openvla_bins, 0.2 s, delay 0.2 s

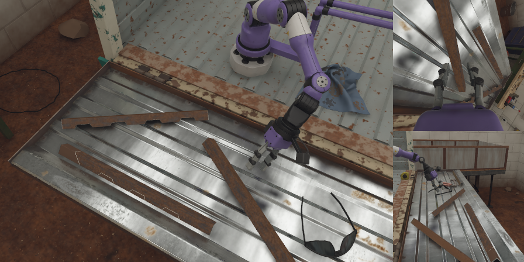R 160 89 916, -47 74 48, -79 -11 -60, 37. Camera 901, 0 -58 -81

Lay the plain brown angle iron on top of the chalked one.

136 140 131 124 114 129 116
